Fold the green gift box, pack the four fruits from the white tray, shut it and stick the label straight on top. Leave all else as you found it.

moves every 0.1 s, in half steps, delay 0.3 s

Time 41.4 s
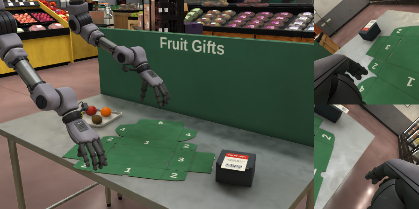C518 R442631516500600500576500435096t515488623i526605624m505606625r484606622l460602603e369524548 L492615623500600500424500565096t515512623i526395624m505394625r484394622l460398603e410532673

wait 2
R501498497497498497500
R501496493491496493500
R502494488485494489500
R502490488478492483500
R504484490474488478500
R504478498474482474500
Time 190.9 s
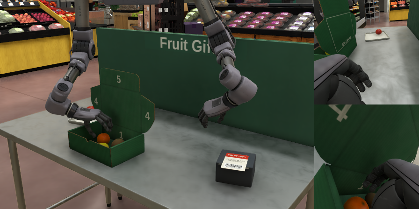C518 R438633597540592502591460506058t515510624i524583625m505584625r486583622l464584609e414560658 L554623583506588548598504480035t515478624i523427626m505428625r487428622l466427609e567551625

R407478564500480500500t500496500i500504500m500504500r500504500l499502500
R397492570499476503500t500498500i500501500m500502500r500501500l500501500
R397498570499476503500t500496500i500504500m500504500r500504500l499503500
R399500574499476503500t500498500i500501500m500501500r500502500
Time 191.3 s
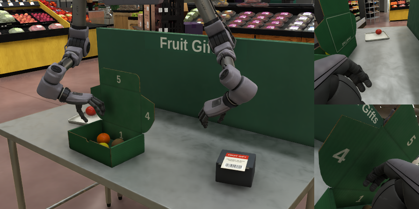C518 R425622606539592506591461516064t515508624i524586625m505586625r486587622l464587609e401557667 L554623583506588548598504480035t515478624i523427626m505428625r487428622l466427609e567551625

R405500578499474503500t500495500i500504500m500504500r500505500l499504499
R415502587499474503500t500498500i500502500m500502500r500501500l500501500
R440506596500474504500t500496500i500505500m500505500r500504500l499503499
R468510606500472504500t500498500i500502500m500502500r500502500l500501500
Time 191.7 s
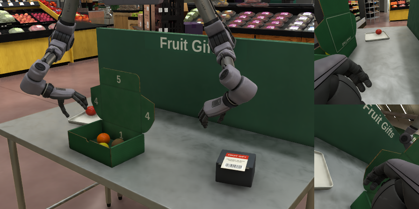C518 R403622623535593512587463533070t515504625i524589625m505590625r485590622l463590609e383549674 L554623582506588547598504480035t515478624i523427625m505428625r487428622l466427609e567551625

R501514614499474503500t500496500i500504500m500504500r500504500l499504499
R525516617499474503500
R538518618500476504500
R545518615500476504500
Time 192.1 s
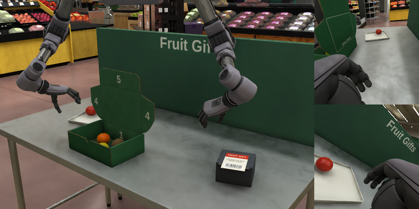C518 R395624646530594517579465550079t515500625i525594626m505594625r485594622l462593608e380542685 L554623582506588547598504480035t515478624i523427625m505428625r487428622l466427609e567551625

R547518619499476503500
R545518615499476503500
R539516601500480504500
R533512580501484502500
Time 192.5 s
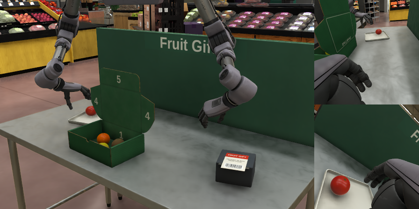C518 R404628671525595521570468564082t515498624i525595626m505596625r485595622l462593608e394538700 L554622582506588548598503480035t515478624i523427626m505428625r487428622l466427609e567551625

R518506544501490502500
hold
hold
hold
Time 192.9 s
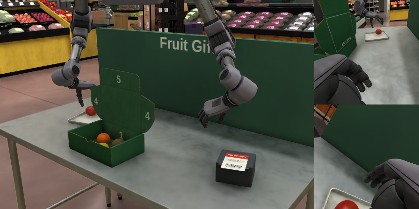C518 R410630689520595524562469572082t515498624i525596626m505596625r485596622l462593608e407534708 L554623583506588548598503480035t515478624i523427626m505428625r487428622l466427609e567551625

R498536501t500501500i500499500m500499500r500499500l500501500
R496568502t500503500r500496500l500498501
R499572498t500508501i500496501m500498500r500495500l501497501
R499558498t500502500i500498500m500497500r500498500l500498501
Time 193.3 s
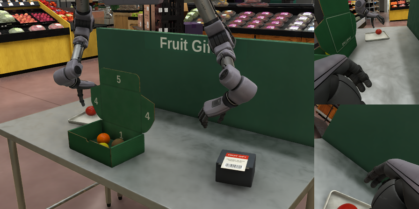C518 R410634689520595524562469572082t515498625i525595626m505596625r485595622l462593607e408536706 L554623583506588548598504480035t515478624i523427625m505428625r487428622l466427609e567551625

R500534500t500503500i500497500m500495500r500497500l500498501
R500512500r500498500
Rt500499500i500501500m500500499
Rt501504500i500498500m500499500r500496500l501496501
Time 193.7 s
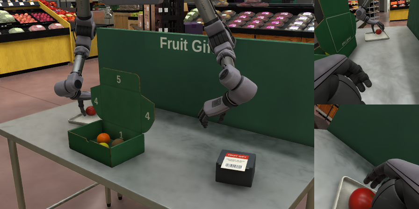C518 R410646689520595524562469572074t515503625i525592626m505592625r485591622l463591608e410544698 L554622582507588547598503480035t515478624i523427626m505428625r487428622l466427609e567551625

R502500499t501509500i500496500m500498500
Rt501511500i500494500m500497500
Rt500510500i500494500m500496500r500497500l500498500
Rt500508499i500493500m500494500r500495500l501496500
